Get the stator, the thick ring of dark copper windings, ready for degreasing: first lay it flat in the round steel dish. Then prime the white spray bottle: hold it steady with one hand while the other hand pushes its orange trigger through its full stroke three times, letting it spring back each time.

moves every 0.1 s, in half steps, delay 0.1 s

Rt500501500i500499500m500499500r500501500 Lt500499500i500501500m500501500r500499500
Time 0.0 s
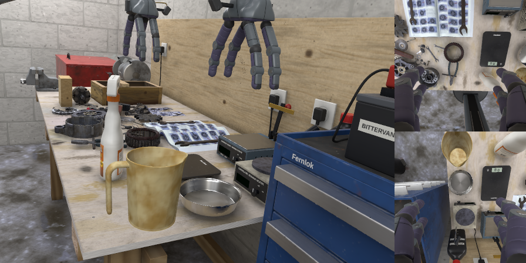C516 R525519438500600500454500589151t522413676i522587676m478587676r478413676e465468349 L456517525500600500546500411151t522588676i522412676m478412676r478588676e355469554

R497500496500498500500t500509500i500491500m500491500r500509500 L499502502t500491500i500509500m500509500r500491500
R494498490500494500500t500512500i500488500m500488500r500512500 L498508504498498499500t500488500i500512500m500512500r500488500
R487496482503490499500t500511500i500489500m500489500r500511500 L497514505498496499500t500489500i500511500m500511500r500489500
R479496474503486499500t500507499i500490499m500490499r500510499 L496518509497496496500t500493500i500511500m500511500r500489500
R473496464503480499500t500505500i500489500m500489500r500511500 L496526512497494496500t500495500i500511500m500511500r500489500
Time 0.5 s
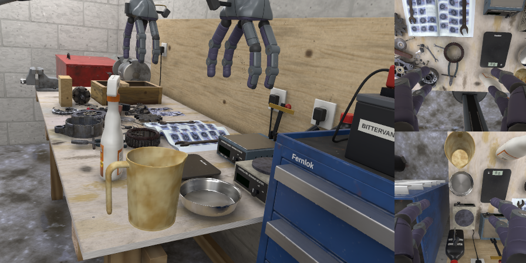C516 R523518435500600501449499586129t522426676i522574676m478574676r478426676e465469345 L455520526501600499548499412130t522574676i522426676m478426676r478574676e354470554

R468496457503476499500t500505500i500489500m500489500r500511500 L495532515495492497500t500495500i500511500m500511500r500489500
R467494454504474497500t500507500i500488500m500488500r500512500 L494540517495492497500t500494500i500511500m500511500r500489500
R468494453504472497500t500508500i500489500m500489500r500511500 L492544521494490495500t500493500i500511500m500511500r500489500
R466494452503472499500t500508500i500489500m500489500r500511500e474510444 L491548522494488495500t500492500i500511500m500511500r500489500
R465494453503472499500t500508500i500495500m500495500r500505500e472510448 L493550523494488495500t500491500i500510500m500510500r500490500
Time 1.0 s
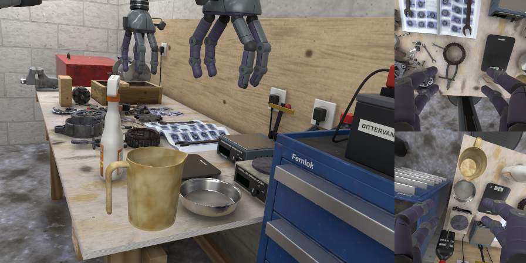C516 R515517423503600505430498571101t522436676i522556676m478556676r478444676e460473330 L454530531505600494555492417102t522565676i522443676m478443676r478557676e349475557

R464494455503472499500t500509500i500495500m500495500r500505500e473516451 L493552523492488494500t500491500i500505500m500505500r500495500
R467496454502472501500t500509500i500496500m500496500r500504500e472518453 L492552525492488494500t500491500i500504500m500504500r500496500
R468496453503472499500t500498500i500499500m500499500r500501500 L492550525495488493500t500491500
R467494454504472500500t500506500i500486499m500486499r500514499 L491550522495490493500t500496500i500512499m500512499r500488499
R467494454504472500500t500504500i500498500m500498500r500502500 L491550522492490494500t500498500i500501500m500501500r500499500
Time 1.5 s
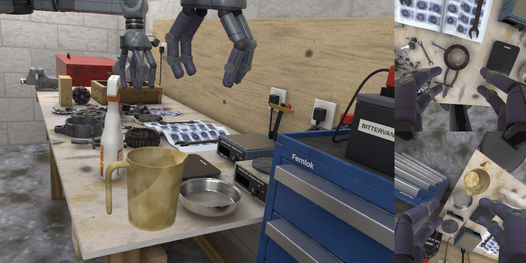C516 R505516410503600509413498549086t522445676i522550676m478550676r478450676e451478315 L452545537511599489563484424080t522550676i522452676m478452676r478549676e341482560

R467494454503472499500 L493552523492488494500t500499500
R467494454503472499500t500502500 L493554523494488495500
R467494454503472499500 L492552521494488495500e474514503
R467496454503472499500 L492550521494490495500
R466496452503472499500 L494550517496492496500
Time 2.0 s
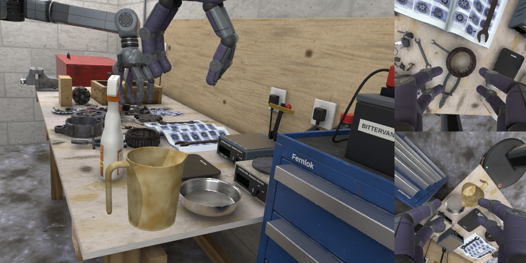C516 R496514398501599513403498524077t522451676i522548676m478548676r478452676e442485304 L450559543518597483570476433078t522549676i522452676m478452676r478548676e333488561

R466496452503472499500 L495552515497492496500
R467494454503472499500 L496546512497494496500
R469494455503474499500 L498540508497496496500
R471496459503476499500 L498534504
R476496468502480501500 L499526502
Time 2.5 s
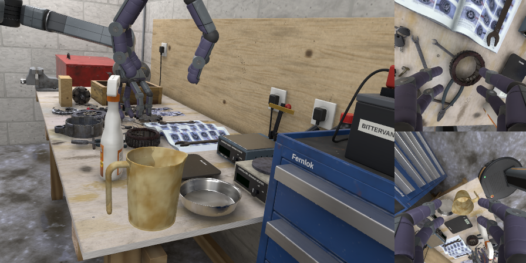C516 R487513385500599517400500498077t522451676i522548676m478548676r478452676e430492295 L449572546522596481573471437078t522549676i522452676m478452676r478548676e330493562

R482498478500486500500 L500520500
R491498487500492500500 L500514500
R495498493
hold
L500500500
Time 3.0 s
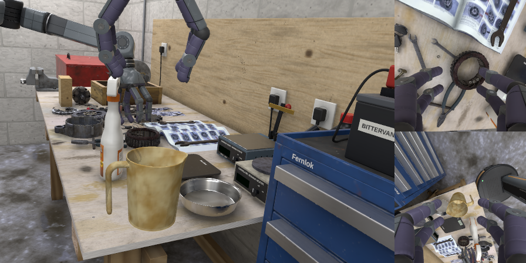C516 R483512380498598517401500488077t522451676i522548676m478548676r478452676e425496292 L449576546522596481573471437078t522549676i522452676m478452676r478548676e331494562

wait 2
Lt500499500i500501500m500501500r500499500
L500502500t500495500i500505500m500505500r500495500
L500506500
L500512500t500495500i500505500m500505500r500495500
L500516500t500495500i500505500m500505500r500495500
L500520500t500495500i500505500m500505500r500495500
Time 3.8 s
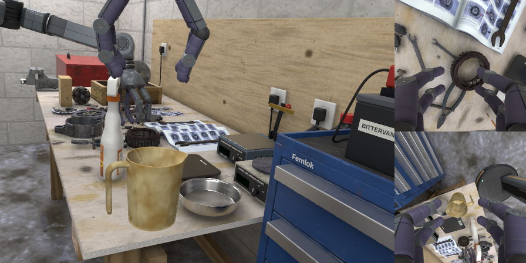C516 R483512380498598517401500488077t522451676i522548676m478548676r478452676e425495292 L450577546522596482573471437068t522544676i522457676m478457676r478543676e331494562

L498524499t500494500i500505500m500505500r500495500
L498524499t500494500i500505500m500505500r500495500
L500524500t500494500i500506500m500506500r500495500
L500524500t500494500i500506500m500506500r500494500
L499524502t500494500i500506500m500506500r500494500e506500501
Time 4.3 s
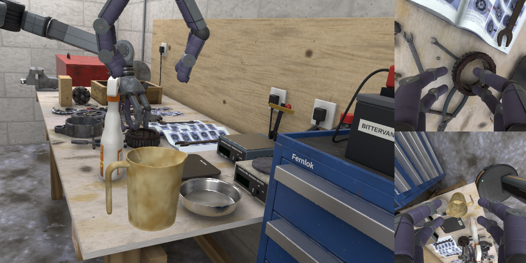C516 R483512380498598517401500488077t522451676i522548676m478548676r478452676e425495292 L449584546522596481573471437052t522535676i522464676m478464676r478536676e332496562

L499520502t500494500i500506500m500506500r500494500e506500501
L500516500t500494500i500506500m500506500r500494500e502500501
L500514500t500494500i500506500m500506500r500494500
L502506501t500494500i500506500m500506500r500494500
L500504500t500494500i500506500m500506500r500494500
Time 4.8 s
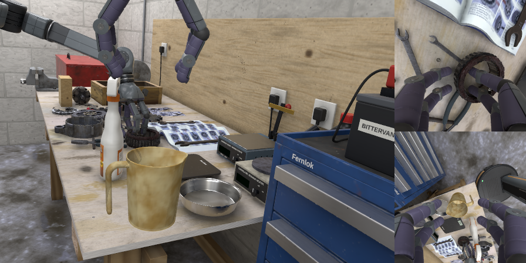C516 R483512380498598517401500488077t522451676i522548676m478548676r478452676e425496292 L449589547522596482572471437033t522525676i522473676m478473676r478527676e333496562

Lt500494500i500506500m500506500r500494500
Lt500499500i500506500m500506500r500494500
Lt500500499i500506500m500506500r500494500
Li500501500m500501500r500494500
Lt500487495i500514494m500514494r500486494
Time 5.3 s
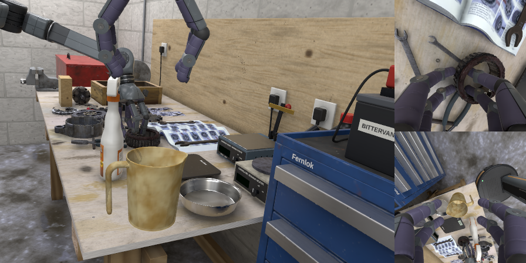C516 R483512380498598517401500488077t522451676i522548676m478548676r478452676e425496292 L449589547522596482572471437021t522521677i522481677m478481677r478520677e333497562

Lt500477491i500526487m500526487r500473487
Lt500472487i500536480m500536480r500464479
Lt500479491i500528487m500528487r500472486
Lt501478490i500529486m500529486r500470485
L498496499t501474488i500534482m500534482r500465481
L498486499t501479491i500527487m500527487r500472486
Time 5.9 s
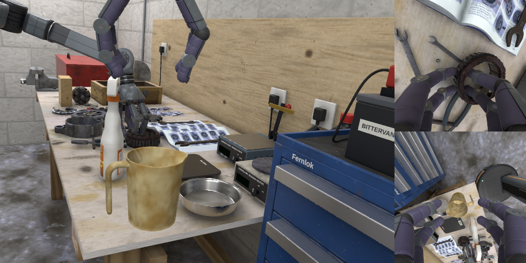C516 R483512380498598517401500488077t522451676i522548676m478548676r478452676e425496292 L450590547522596482573472437016t521518675i522483675m478483675r478517676e333496562

L500472500t501478491i500529486m500529486r500470485
L502448496t501476489i500533483m500533483r500467482
L505428489498498499500t501473487i500536481m500536481r500463479
L513408478t501472486m500535482r500462478
L519396462499498497500
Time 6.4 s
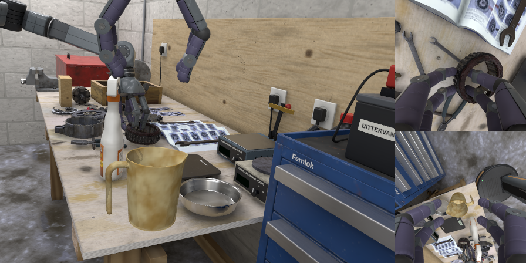C516 R483512381498599517401500488077t522451676i522548676m478548676r478452676e426496292 L450582546520596482574473438016t522518676i522483675m478484675r478518676e333495562

L531410444499496497500e521472497
L542434425498496499500e545474496
L548460412e557480493
L551474407498496499500e564480489
L549486406
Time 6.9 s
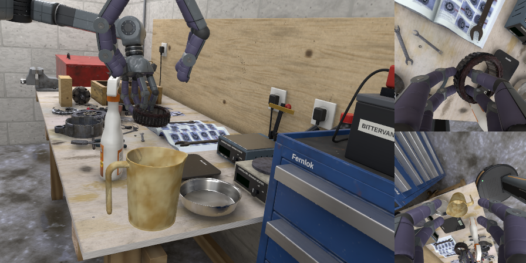C516 R483512380498599517401500488077t522451676i522548676m478548676r478452676e426496292 L459563529520597484575474439015t522518676i522483675m478484675r478518676e343488561

L552488405499496497500
L551492407
L552490405499498497500
L552490405499496497500e575486466
L552490405e573488463
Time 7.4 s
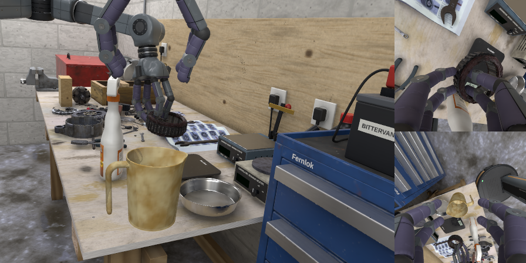C516 R483512380498599517401500488077t522451676i522548676m478548676r478452676e426496292 L474562503518597486578477442016t522518676i522483675m478484675r478518676e365485554

L551490407497496496500e570492459
L551488407497496496500e571494453
L550490409499496497500e568498449
L548490408e566498444
L548492408498498495500e561496441
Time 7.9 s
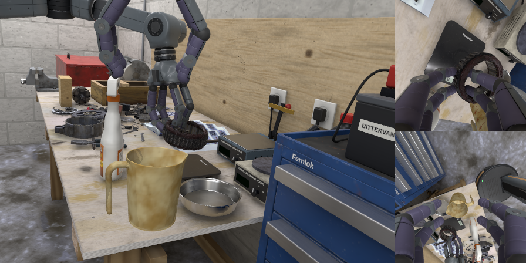C516 R483512380498599517401500488077t522451676i522548676m478548676r478452676e425496292 L489562477517598487581479445016t522518676i522483675m478484675r478518676e387482540

L548492408498496495500r499461477
L545496411499496497500
L540500415
L531508424498498495500
L522514433
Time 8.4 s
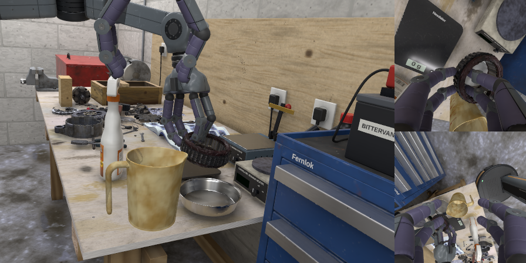C516 R484512380498599517401500488077t522451676i522548676m478548676r478452676e426496292 L502563452516598489582481446016t522518676i522483675m478484675r478518676e405483520

L512518450
L503516468i499535482m499534483r499461477
L498506486
L497498496
hold
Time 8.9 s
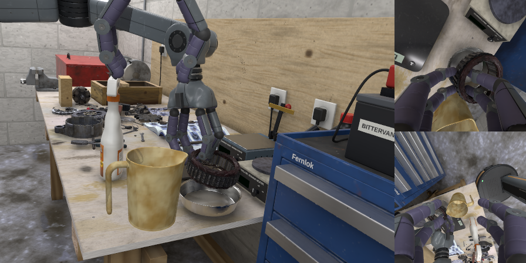C516 R484513380498598517401500488077t522451676i522548676m478548676r478452676e425496292 L505569439517598489582480447016t522518676i522483675m478484675r478518676e411487510

hold
L500490500496500496500
hold
L497494501
L497504501499500497500
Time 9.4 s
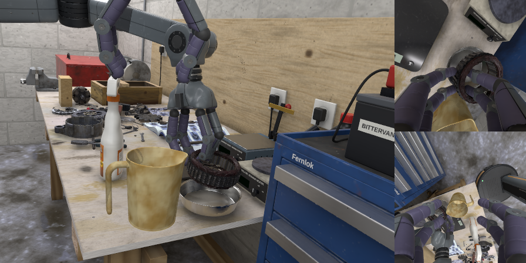C516 R484513380498598517401500488077t522451676i522548676m478548676r478452676e425496292 L505569439517598488582479447016t522518676i522483675m478484675r478518676e410487510

L500516500501500498500
L501526498502500501500
L501532498503500504500
L499530497505500507500i499535482m499533483r499461476
L501526498507500508500
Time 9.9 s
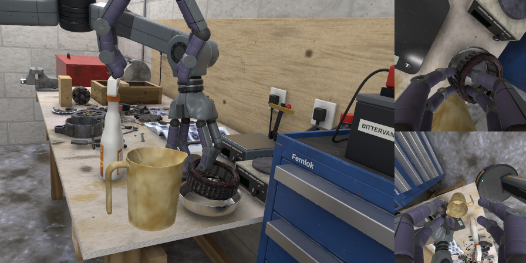C516 R484512380498598517401500488077t522451676i522548676m478548676r478452676e425496292 L506576439514599491583483447016t522518676i522483675m478484675r478518676e412490507

L504518497506500510500
L501512498506500510500
L500508500505500507500i499536481m499534483r499462477
L500504500505500507500t501475487i499537480m499536482r499463478
Li499538479m499537481r499464479
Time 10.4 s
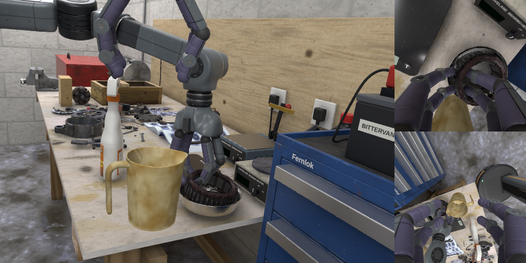C516 R483512380498598517401500488077t522451676i522548676m478548676r478452676e425496292 L506582439503600498584496446015t522516675i522482676m478482676r478515674e416495496

hold
hold
L498496499i499538479m499537480r499465480
Rt500504500i500496500m500496500r500504500 L498504499503500504500t501482492i499530486m499529486r499473486
R496500504t500505500i500495500m500495500r500505500 Lt500494497i500511496m500510496r500490496
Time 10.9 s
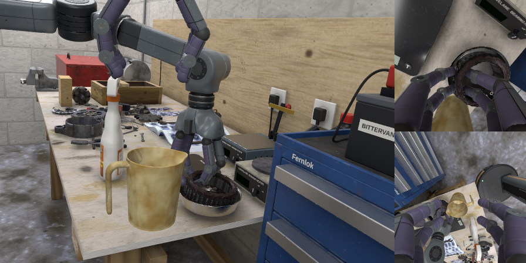C516 R483512380498598517401500488077t522451676i522548676m478548676r478452676e425496292 L506583439501600499584498446014t522515675i522482676m478482676r478515674e416496494

R493500514t500505500i500495500m500495500r500505500 Lt500501500i500499500m500499500r500501500
R489500526t500504499i500495499m500495499r500505499 Lt500502500i500498500m500498500r500502500
R487500534500498500500t500510499i500486498m500486498r500514498 L499500502t500503500i500496500m500497500r500502500
R482500545t500501500i500499500m500499500r500501500 L499486502t500503499i500495500m500495500r500503499
R478500552i500503501m500503501r500497501 L500468500498498499500t500505500i500493500m500494500r500505500
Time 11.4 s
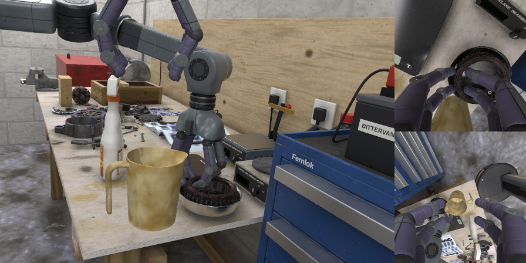C516 R481513385498599517401500488060t522460675i522539675m478539675r478461675e427494293 L506583439500600500584500446019t521518675i522480676m478480676r478518674e417496492

R475500559 L500442500496496500500t501504501i500496500m500496500r500505501
R472500564i500503500r500497500 L497420505492492503500i500499500m500498500
R472500564 L492410521485488504500t500502501r500502501
R474500565m500501500 L485412539480484504500r500502501
R473500567e529468526 L471430566479482505500t500501500e461470590
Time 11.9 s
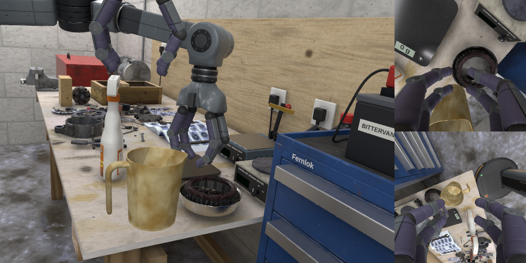C516 R475513401498599517401500488064t522458676i522542676m478541676r478458676e435488298 L505566440499600494587498451029t522524676i522475676m478475676r478523675e415489499

R473502567 L460452588479484507500
R472500564 L455466598479484507500
R472502564 L454474600479484505500
R475500563 L454480600481484506500
R475500563 L452480599481484506500
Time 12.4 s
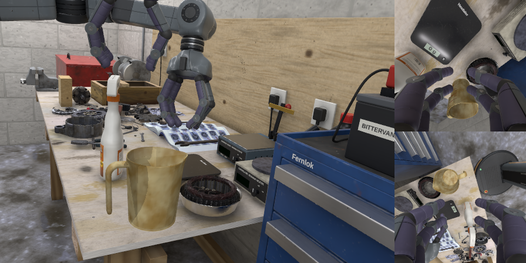C516 R467513420498599517401500488064t522458676i522542676m478542676r478458676e445480308 L495552462498597474594493466030t522525676i522475676m478475676r478524676e401485526

R472500564e528466543 L452480599481486506500
R472500564e526464547 L454480600481486506500
R473500563e525468548 L452482599481484506500
R473502563 L452480597479484505500
R474502565 L443480592479484505500
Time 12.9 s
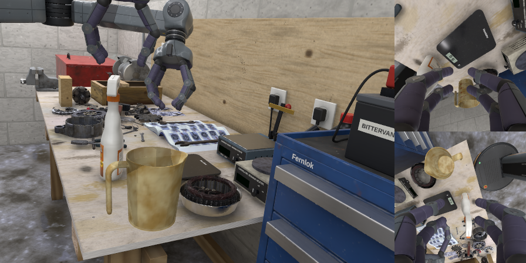C516 R460514437498599517401500487064t522458676i522542676m478542676r478458676e453471321 L482546489499591457598493482030t522525676i522475676m478475676r478524676e380489546

R474500565 L433482585479482507500
R473500563e520474555 L419486567477480506500e400514544
R476500557e514474552 L406492545474480507500e389516538
R478500549e512480547 L402498513477482506500e387518528
R481500542e511486541 L407504489479484505500
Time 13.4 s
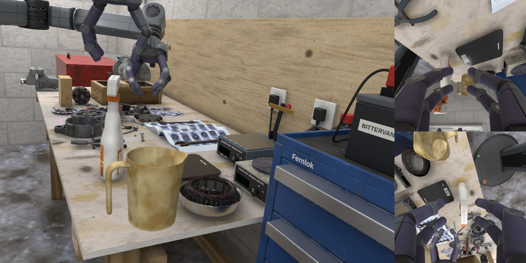C516 R453514455498599517401500487064t522458676i522542676m478542676r478458676e459463337 L462542509505579439600496502030t522525676i522475676m478475676r478524676e353494559

R487502529e506490528 L427504477484488505500
R492502521 L449504477489494504500
R496500512 L472504484494498504500
R497500505 L490502493
hold
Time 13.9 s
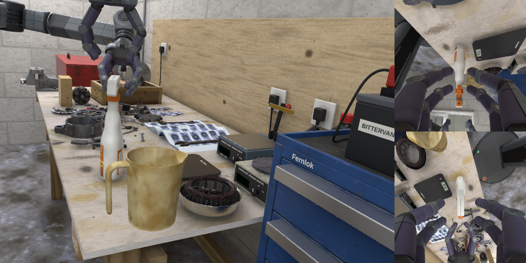C516 R449514463498599517401500488064t522458676i522542676m478542676r478458676e461461344 L444543504509571430599500513030t522525676i522475676m478475676r478524676e333497562

hold
hold
R500510504t500504500i500496500m500496500r500504500 L502502496t500496500i500504500m500504500r500496500
R499524511t500505500i500495500m500495500r500505500 L502502492m500505500r500495500
R497542519t500505500i500495500m500495500r500505500 L502504487t500496500i500505500m500505500r500495500
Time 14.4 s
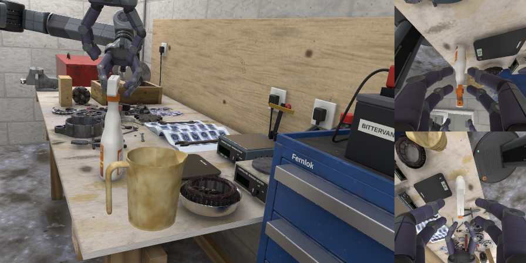C516 R449515464498598517401500487063t522459676i522541676m478541676r478459676e461461345 L444543504508571430599500512028t522524676i522476676m478476676r478524676e333498562

R497554523t500505500i500495500m500495500r500505500e510508521 L501508485t500496500i500505500m500505500r500495500
R499558515t500505500i500495500m500495500r500505500e508510515 L503510481t500496500i500505500m500505500r500495500
R499552506t500505500i500495500m500494500r500505500e506514505 L503510477t500496500i500505500m500505500r500495500
R499542502t500505500i500495500m500494500r500505500e506514501 L503510472t500496500i500505500m500505500r500495500
R500530500t500505500i500495500m500494500r500505500e504510500 L503508468t500496500i500505500m500505500r500495500
